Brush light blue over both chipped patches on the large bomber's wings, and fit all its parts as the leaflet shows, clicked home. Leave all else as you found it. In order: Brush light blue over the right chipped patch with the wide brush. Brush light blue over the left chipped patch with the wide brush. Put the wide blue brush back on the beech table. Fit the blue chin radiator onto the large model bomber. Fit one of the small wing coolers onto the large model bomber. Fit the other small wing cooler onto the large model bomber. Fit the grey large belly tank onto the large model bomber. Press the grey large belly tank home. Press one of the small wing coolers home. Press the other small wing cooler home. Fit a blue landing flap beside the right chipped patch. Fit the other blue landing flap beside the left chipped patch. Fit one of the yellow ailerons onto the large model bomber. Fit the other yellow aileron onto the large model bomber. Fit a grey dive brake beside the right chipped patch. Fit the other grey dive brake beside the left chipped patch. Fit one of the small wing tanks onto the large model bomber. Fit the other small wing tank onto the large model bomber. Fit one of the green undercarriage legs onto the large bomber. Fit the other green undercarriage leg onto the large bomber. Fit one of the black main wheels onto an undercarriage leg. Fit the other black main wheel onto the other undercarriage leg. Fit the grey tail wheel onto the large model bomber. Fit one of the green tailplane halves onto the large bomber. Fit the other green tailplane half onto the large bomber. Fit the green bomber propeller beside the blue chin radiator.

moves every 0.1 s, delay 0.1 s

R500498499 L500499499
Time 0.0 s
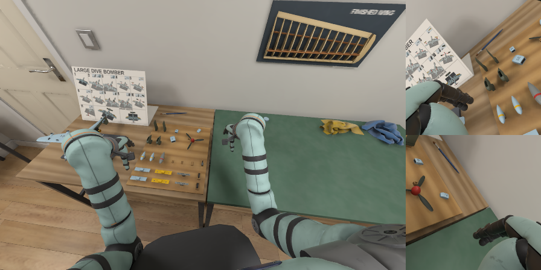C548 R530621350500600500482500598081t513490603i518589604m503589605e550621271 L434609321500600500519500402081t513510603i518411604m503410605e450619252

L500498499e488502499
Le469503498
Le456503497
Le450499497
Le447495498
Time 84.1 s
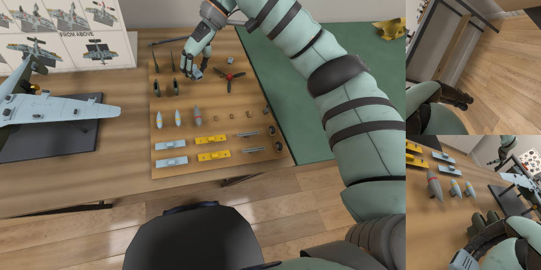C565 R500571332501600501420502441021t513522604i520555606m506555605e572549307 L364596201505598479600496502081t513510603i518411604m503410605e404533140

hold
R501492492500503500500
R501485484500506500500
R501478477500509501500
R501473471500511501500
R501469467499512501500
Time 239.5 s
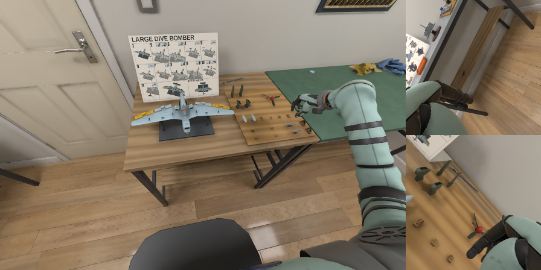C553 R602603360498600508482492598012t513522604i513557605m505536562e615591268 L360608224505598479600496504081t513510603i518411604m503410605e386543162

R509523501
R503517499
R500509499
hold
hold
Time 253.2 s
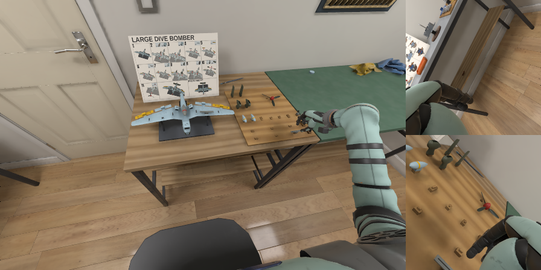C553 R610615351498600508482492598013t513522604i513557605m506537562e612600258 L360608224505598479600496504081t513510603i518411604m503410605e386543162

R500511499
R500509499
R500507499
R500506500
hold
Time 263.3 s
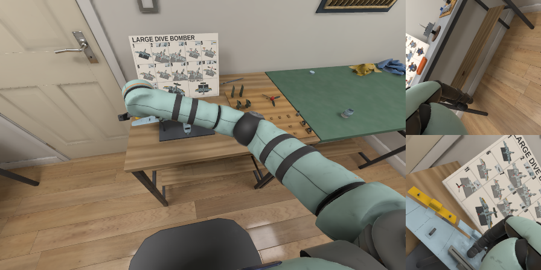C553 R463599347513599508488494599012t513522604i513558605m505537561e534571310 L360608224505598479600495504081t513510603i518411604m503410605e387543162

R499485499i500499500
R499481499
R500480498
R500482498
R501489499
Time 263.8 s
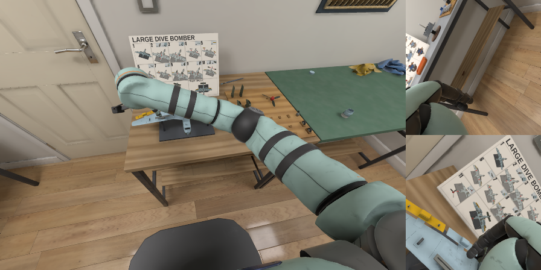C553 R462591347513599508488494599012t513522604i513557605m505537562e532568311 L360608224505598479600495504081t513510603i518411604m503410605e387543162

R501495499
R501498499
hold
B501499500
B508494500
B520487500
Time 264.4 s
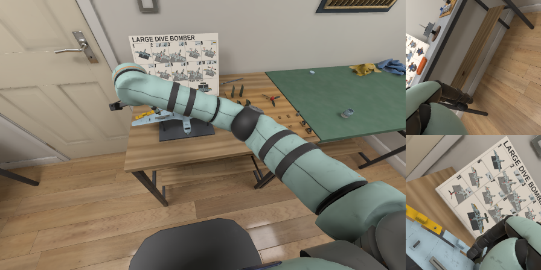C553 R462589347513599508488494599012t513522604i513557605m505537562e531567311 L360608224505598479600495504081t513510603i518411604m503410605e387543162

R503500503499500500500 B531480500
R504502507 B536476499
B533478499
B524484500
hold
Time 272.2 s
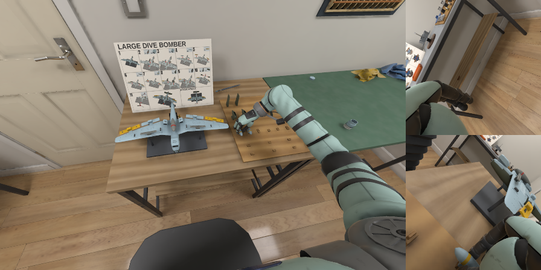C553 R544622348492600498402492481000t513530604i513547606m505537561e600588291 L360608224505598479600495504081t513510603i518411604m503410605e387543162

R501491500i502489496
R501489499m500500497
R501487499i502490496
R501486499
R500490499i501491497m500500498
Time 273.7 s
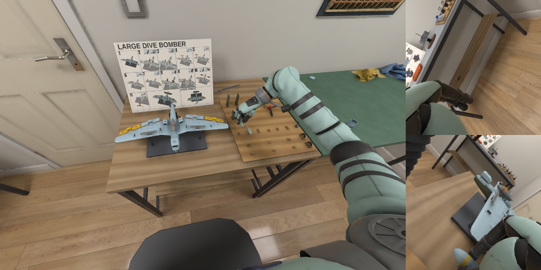C553 R539603347491600498402491481000t513529604i514546606m505537553e601579295 L360607224505598479600496504081t513510603i518411604m503410605e386543162

R456478488498503505500e481503511
R457482489499502505500e479506511
R463492490499502504500
R471503492499502503500
R483511495
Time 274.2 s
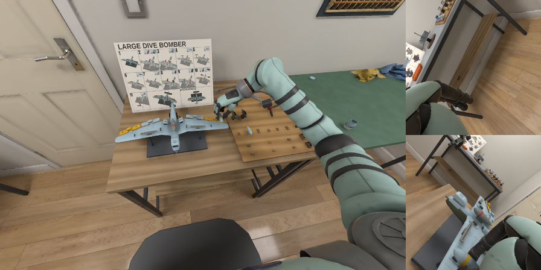C553 R516594341484599495402484486000t513529604i514546606m505537553e593580301 L360608224505598479600495504081t513510603i518411604m503410605e387543162

R493515497500500502500
R499510498
hold
hold
hold
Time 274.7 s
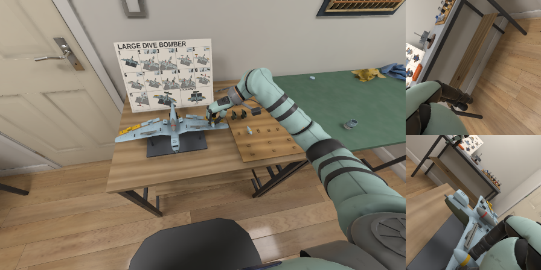C553 R511599339482598495403481487000t513529604i514546606m505537553e590585300 L360607224505598479600495504081t513510603i518411604m503410605e387543162

R500500500500498499500
R500501500500497499500
R500501500500498500500
R500501499
R500502499
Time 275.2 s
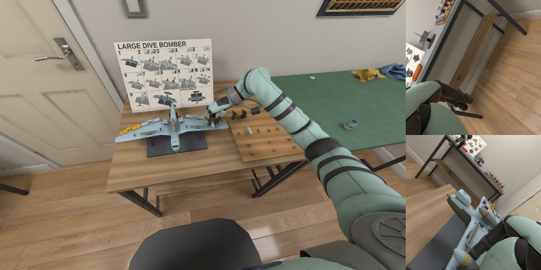C553 R511600340483598494403482484000t513529604i514546606m505537553e589585301 L360608224505598479600495504081t513510603i518411604m503410605e387543162

hold
R501500499
hold
hold
Rt500507498i501493498m500501499
Rt500502499i500498499m500500499
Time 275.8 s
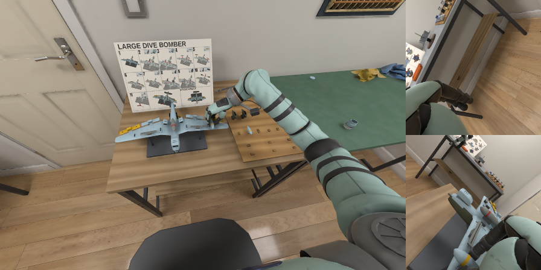C553 R510601340483598494403482484000t513529604i514546606m505537553e589585300 L360608224505598479600495504081t513510603i518411604m503410605e387543162

Rt500499500i500501500m500499500
Rt500499500i500501500m500499501
Rt500498500i500502500
Rt500497500i499502500
Rt500494500i499507499m500500501
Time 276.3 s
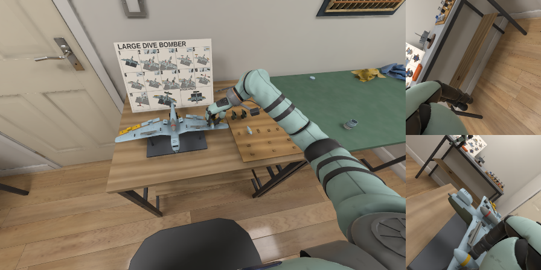C553 R510601340483598494403482484002t513528604i513547606m505537554e589585300 L360608224505598479600495504081t513510603i518411604m503410605e387543162

Rt500489500i499511499m500500503
Rt500488500m500500503
Rt500489500i500506500
Rm500500505
Rm500500505
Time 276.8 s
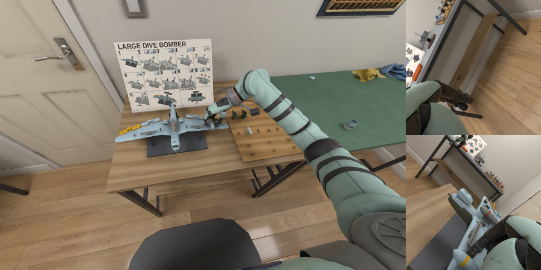C553 R510601340483598494403482484018t513516604i513557605m505537557e589585300 L360608224505598479600495504081t513510603i518411604m503410605e387543162

R501498499
R501493499501499498500t501500500
R502487499502499497500t500504500m500500501
R503485498502499497500t500507500m500500501
R503486498502499497500t500507500
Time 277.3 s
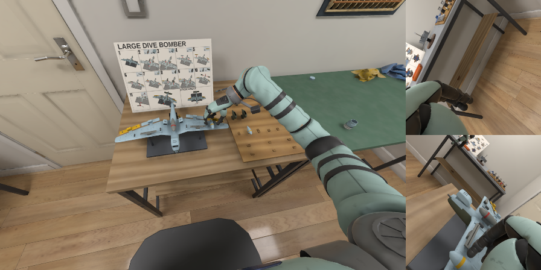C553 R511598340485599496403484483021t513513604i513558605m505536561e589583301 L360607224505598479600495504081t513510603i518411604m503410605e387543161

R503491499
hold
R501498500
Ri500498500
Rt500503500i500496500
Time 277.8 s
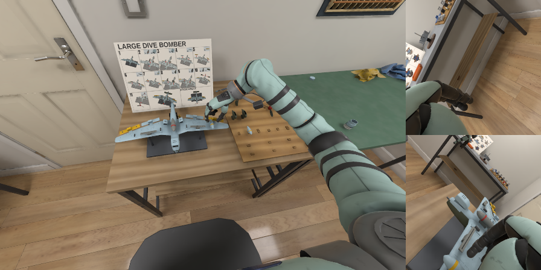C553 R512595340488599497402487482015t513520604i513558605m505536562e590580303 L360608224505598479600495504081t513510603i518411604m503410605e387543162

Ri500495500
Rt500504500i500495500
Rt500504500i500495500
Ri500495500
Rt499503500i500495500
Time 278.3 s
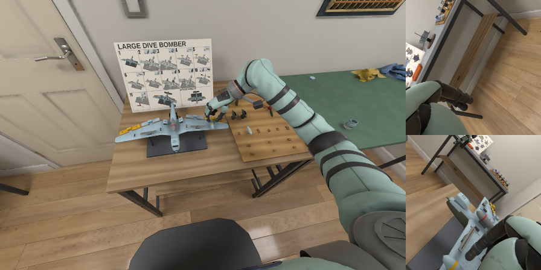C553 R512595340488599497402487482008t513524604i513553605m505536562e590580303 L360608224505598479600495504081t513510603i518411604m503410605e387543162

Rt500503500i501495500
Rt500504500i501495500
Rt500504500i501495500
Rt500504500i501495499
Rt499504500i500496499
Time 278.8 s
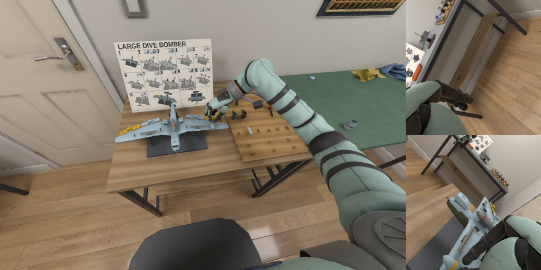C553 R512595340488599497402487482000t513528604i514546606m505536562e590580303 L360608224505598479600495504081t513510603i518411604m503410605e387543162

Rt500504500
R501500499t500504500
R501502499t500504500
R500502499t500505500i500499500
R500502499t500504499i500497499
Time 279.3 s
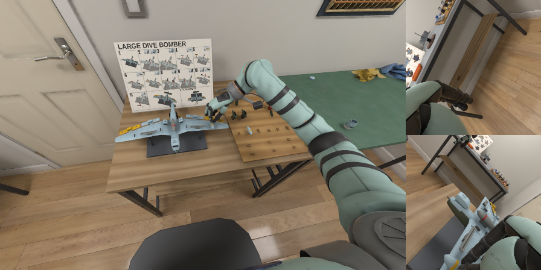C553 R512595340488599497402487482000t513533605i514543605m505536562e590580303 L360608224505598479600495504081t513510603i518411604m503410605e387543162

R500502499t501508497i502491497m500500498
R500502499t501510496i502488496m500500497
R500503499
R501503499m500500497
Rt501508498i501493498m500500497
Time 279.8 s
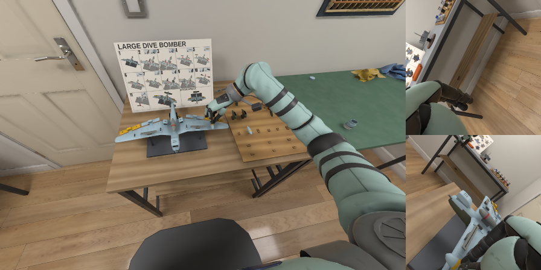C553 R511597340488599497402487482000t512534604i514541605m505536560e589581302 L360608224505598479600495504081t513510603i518411604m503410605e387543162

Rt501507498i501495498
Rt501508498i501494498
R501502499t502512496i502490496m500500498
Rt502511496m500500498
R501500499m500500498
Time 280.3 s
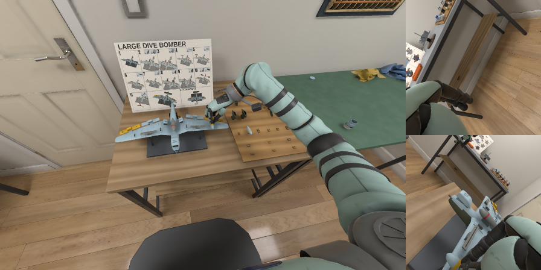C553 R511597340488599497402487482000t512535605i514542605m505537556e589581303 L360608224505598479600495504081t513510603i518411604m503410605e387543162

R501497499m500500498
R502494499m500501498
R503492499
R508490500t501504498i500496498m500500501
R515491502t501493500i499507500m500500505
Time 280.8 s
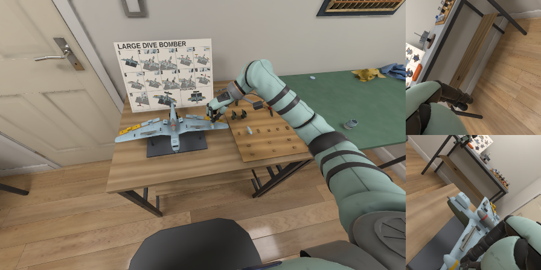C553 R512595340488599497402487482000t512535604i515542605m505537553e590580303 L360607224505598479600495504081t513510603i518411604m503410605e387543161

R525498505501499499500t501486500i498515500e510498494
R534506508i498515500m500500505
R541511509500500498500t500490500m500500502
R544512509m500500502
R544512509500500498500m500500502
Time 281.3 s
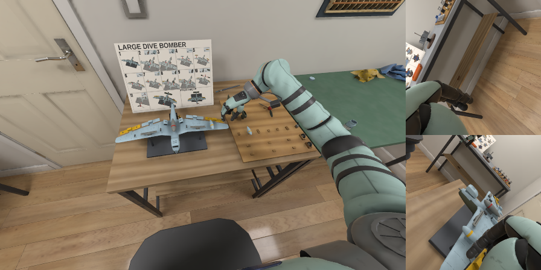C553 R529597344490599498402489482013t513522604i513557605m505537559e597579299 L360608224505598479600495504081t513510603i518411604m503410605e387543162

R544512509500500498500
R543513509500500498500m500500502
R540515509500500498500
R530521506500500498500
R520524504e499511495
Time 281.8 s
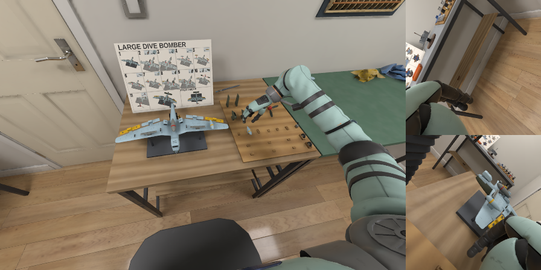C553 R551606349492600498402492482015t513521604i513558605m505537562e605578293 L360608224505598479600495504081t513510603i518411604m503410605e386543162

R510522501e496513496
R503516500
R500508499
R500501499
R500499499
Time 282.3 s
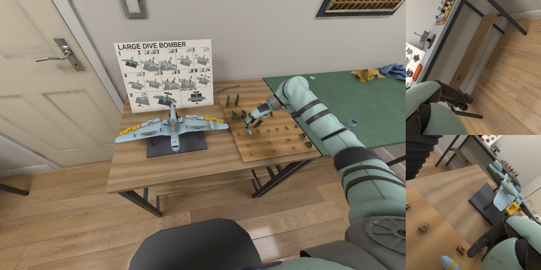C553 R555615350493600497402492482015t513520604i513558605m505537562e604582291 L360608224505598479600495504081t513510603i518411604m503410605e386543162

hold
R500500499
R500504499
R500509499501500499500
R500511499
R500511499
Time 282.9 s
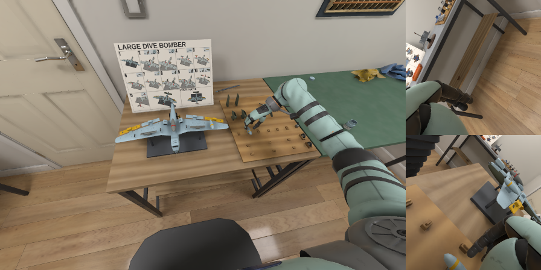C553 R555618350493600498402493481015t513520604i513558605m505537562e604584291 L360608224505598479600495504081t513510603i518411604m503410605e386543162

R501509499
R501506499
R500503499
hold
hold
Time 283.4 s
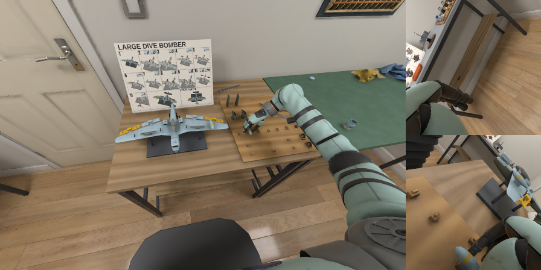C553 R555622350494600498402494481015t513520604i513558605m505537562e603586290 L360608224505598479600496504081t513510603i518411604m503410605e386543162

Rt500502500i500498500
Rt500504500i500495500
hold
Rt500504500i500495500
Rt500503500i500495500
Rt500503500i501495500
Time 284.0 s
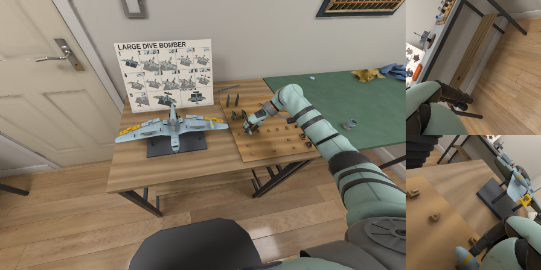C553 R555623350494600498402494481008t513525604i513553605m505537562e603586290 L360608224505598479600495504081t513510603i518411604m503410605e386543162

Rt500503500i501495500
Rt500504500i501495500
Ri500495500
Rt500504500i500497500
Rt500504500i500500499
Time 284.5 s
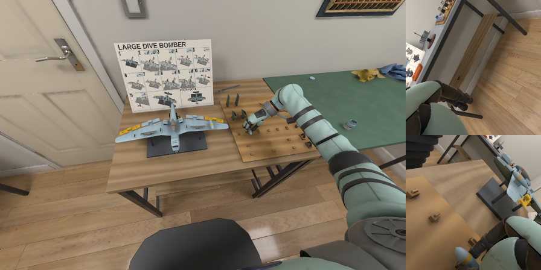C553 R555622350494600498402494481001t513529604i513548606m505537562e603586290 L360608224505598479600495504081t513510603i518411604m503410605e386543162

Rt500503499i501495498
Rt500506498i501490497m500500498
Rt501508497i502488496m500500497
hold
R501497499t501509497i502489496m500500497
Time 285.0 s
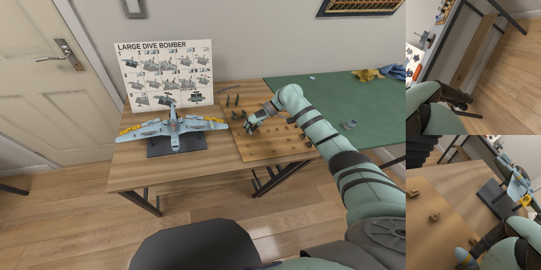C553 R555622350494600498402494481000t513530604i514546606m505537560e603586290 L360608224505598479600495504081t513510603i518411604m503410605e386543162

R501494500
R501491500m500500497
R501489499
R501487499
R500486499m500500498
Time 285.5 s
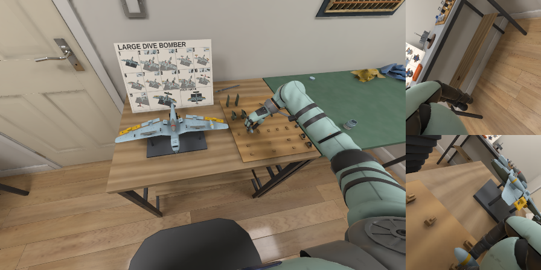C553 R555619350494600498402494481000t513530604i514546605m506537556e604584290 L360608224505598479600496504081t513510603i518411604m503410605e386543162

R500490499
hold
Rm500500498
hold
R500497499
R500488499
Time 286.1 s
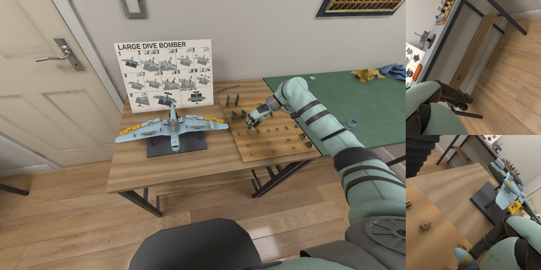C553 R555616350494600498402494481000t513530604i514546605m506537553e604583291 L360608224505598479600496504081t513510603i518411604m503410605e386543162

R499476498
R494465497500500499500
R485459496500500499500
R472462494
R460471491500501499500
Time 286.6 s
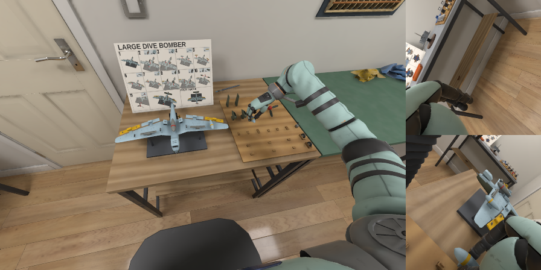C553 R550600349495600499402495482000t513530604i514546605m506537553e606576294 L360608224505598479600496504081t513510603i518411604m503410605e386543162

R452481489e482500515
R449489488500500499500e477505516
R448493488501500499500
R448493488
R449493488500501500500
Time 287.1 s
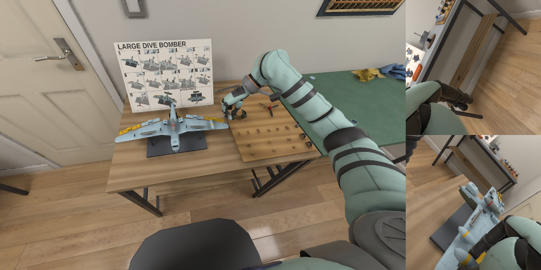C553 R523593343498600499402498482000t513530604i514546605m506537553e596574302 L360608224505598479600495503081t513510603i518411604m503410605e387543162

R449493488
R448493488501500500500e463501515
R448493488501500499500e460500514
R448493489
R448493489501501500500
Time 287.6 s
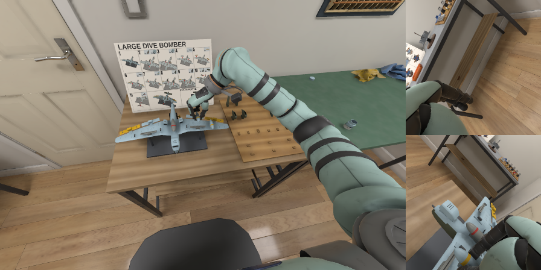C553 R495589337501600500401501483000t513530604i514546605m506537553e578573311 L360608224505598479600495504081t513510603i518411604m503410605e387543162

R448494488501501500500
R448494488
R449493489501500500500
R449493489501501499500e451491500
R448494488
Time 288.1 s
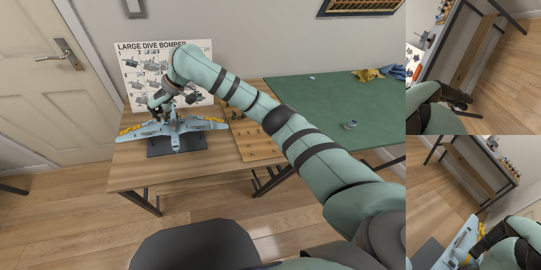C553 R466587331503600500401503484000t513530604i514546605m506537553e554568315 L360608224505598479600495504081t513510603i518411604m503410605e387543162

R449495488
R452500489501500500500
R457507490
R476517494
R495526499
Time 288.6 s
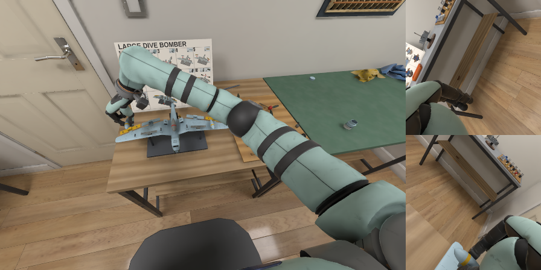C553 R440588325505600500401505484000t513530604i514546605m506537553e529563311 L360608224505598479600495504081t513510603i518411604m503410605e387543162

R504526501
R505520500
R503511500
hold
hold
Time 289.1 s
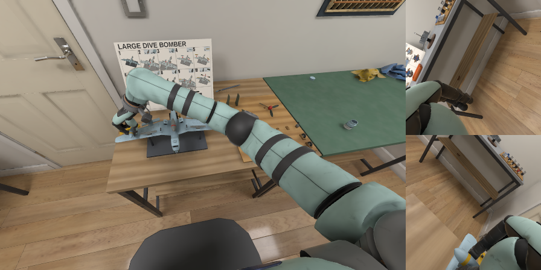C553 R440599326504600501401504484000t513530604i514546605m506537553e528569308 L360608224505598479600495503081t513510603i518411604m503410605e387543161

hold
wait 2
R502498499i501491497m500501499
R503498499
hold
hold
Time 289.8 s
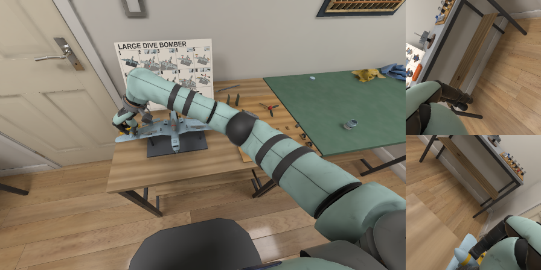C553 R441599326504600501401504484000t513530604i514546606m506538553e529570309 L360608224505598479600495503081t513510603i518411604m503410605e387543162

hold
R500501500500501499500
R500503501
R501502501500501500500
R502501500
R502501499
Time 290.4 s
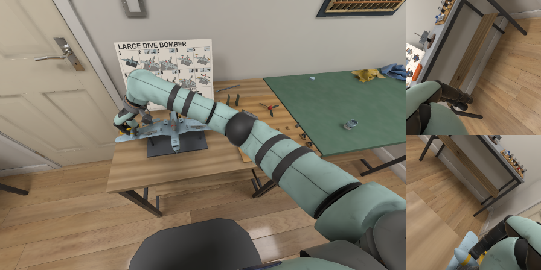C553 R440600326505600501401505486000t513530604i514546606m506538552e529570308 L360608224505598479600495504081t513510603i518411604m503410605e387543162

R501501499
R501500499
hold
hold
hold
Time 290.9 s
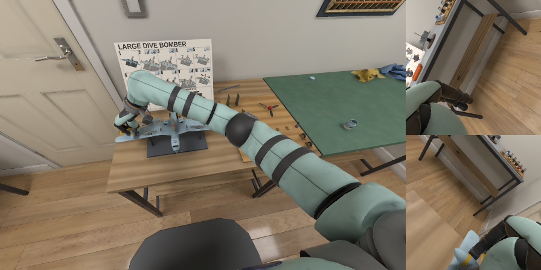C553 R440601327504600501401505486000t513530604i514546606m506538552e529570308 L360608224505598479600495504081t513510603i518411604m503410605e387543162

R501499500t501507498i501493498
Rt500502499i500498499
R501498499t500499500i500501500
Rt500499500i500501500
Rt500498500i500502500
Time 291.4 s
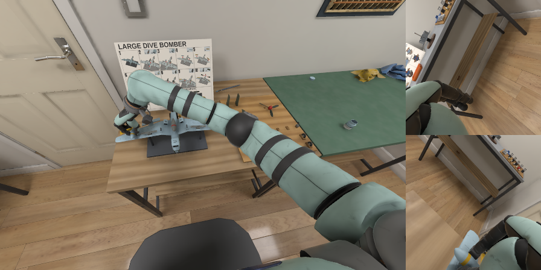C553 R441601327505600501401505486002t513529604i513547606m506538552e529570308 L360608224505598479600495504081t513510603i518411604m503410605e387543162

Rt500497500i500502500
Rt500494500i499507499m500500501
Rt500490500i499510499m500497503
Rt500489500m500498506
Rt500490500i500505500m500499507
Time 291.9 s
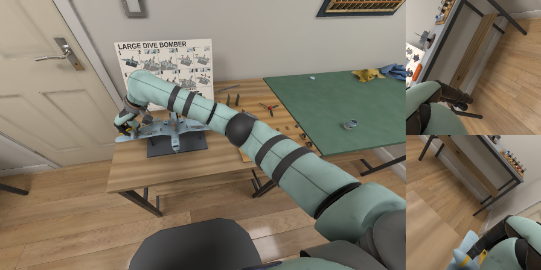C553 R440601326504600501401505486011t513522604i513555605m506537554e529570308 L360608224505598479600495504081t513510603i518411604m503410605e387543162

Rt500492500m500501506
Rt500492500m500500502
Rm500500502
R502493499501499498500t500492501m500500502
R502487499501498495500
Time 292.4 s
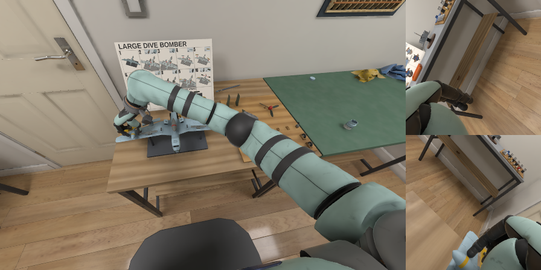C553 R440600326505600501401505486015t513520603i513558605m506536560e529570308 L360608224505598479600495504081t513510603i518411604m503410605e388543162

R501485498501498494500
R500486498501498495500
R500490498501498497500t500503500
Rt500507500
Rt500508500
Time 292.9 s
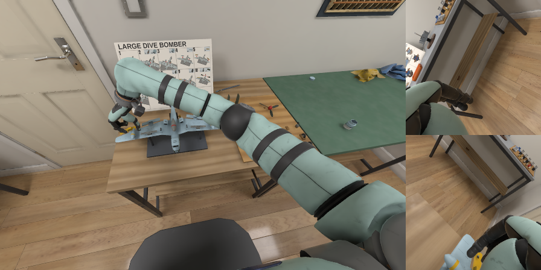C553 R440595326513599503403513482021t513514604i513558605m506536562e524563309 L360608224505598479600495504081t513510603i518411604m503410605e387543162

Rt500503500i500498500
Rt500505500i500496500
Rt500504500i500496500
Ri500496500
Rt500504500i500496500
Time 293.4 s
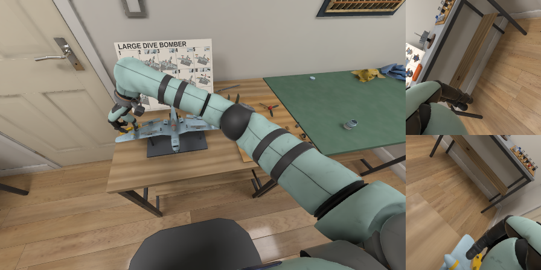C553 R440595326513599503403513482011t513522604i513555605m506536562e524563308 L360608224505598479600495504081t513510603i518411604m503410605e387543162

Rt500504500i500496500
Rt499504500i500495500
Rt500504500i501495500
Rt500504500i501495500
Rt500505500i501495500
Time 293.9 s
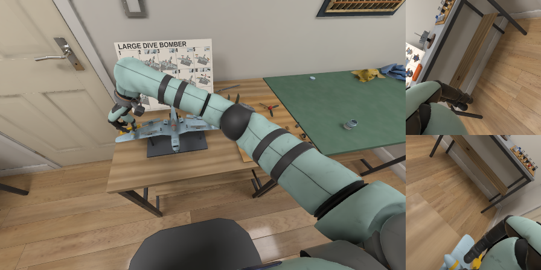C553 R440595326513599503403513482003t513527604i513548605m506536562e524563308 L360608224505598479600495504081t513510603i518411604m503410605e387543162

Rt500505500i500495500
Rt500505500i500495500
Rt500505500
R501500499t500505500
R501502499t500503499i501496499
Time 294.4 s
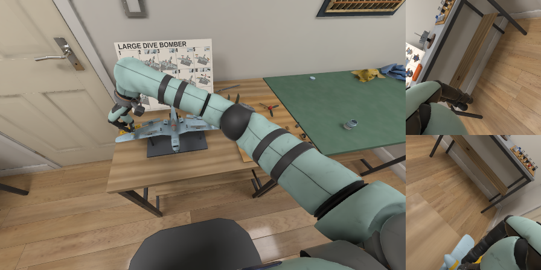C553 R440595326513599503403513482000t513533605i514543605m506536562e524563308 L360608224505598479600495504081t513510603i518411604m503410605e387543162

R502502499t500507497i501492497m500500498
R502502499t501510496i502488496m500500497
R502502499
R502502499m500500497
R502503500t501507498i501492497m500500497
